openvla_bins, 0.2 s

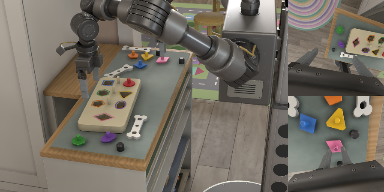R 88 -206 2248, 4 86 51, 20 -50 84, 31. L -175 -34 1581, 4 86 51, 22 -50 84, 110. Base. Camera 1024, -4 -86 -51

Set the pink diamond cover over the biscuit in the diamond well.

129 137 133 128 128 128 71 128 128 128 128 128 128 255 128 128 128
